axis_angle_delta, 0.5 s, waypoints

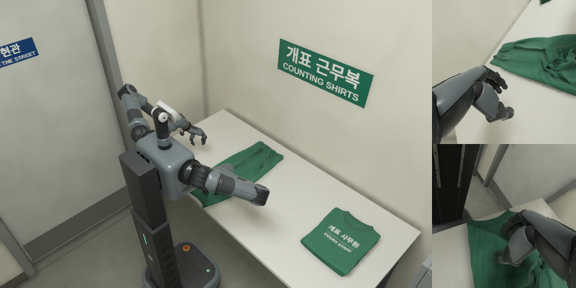R 296 -17 38, 2 -6 -100, -46 89 -6, 45, tips 17 16 123, 26 78 124, 6 78 125, -15 78 121. L 447 272 162, -1 0 -100, -86 51 1, 44, tips 16 -17 123, 26 -77 124, 6 -78 125, -15 -77 121. Base. Camera -595 -1146 1668, 49 58 -65, 74 -67 -4

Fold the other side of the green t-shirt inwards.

right position: 0.0 0.2 -2.0; gripper: 4.5; thumb: 0.0 0.0 0.0; index: 0.0 0.0 0.0; middle: 0.0 0.0 0.0; ring: 0.0 0.0 0.0
left position: 0.0 0.0 0.0; gripper: 4.5; thumb: 0.0 0.0 0.0; index: 0.0 0.0 0.0; middle: 0.0 0.0 0.0; ring: 0.0 0.0 0.0
base: 0.0 0.0 0.0
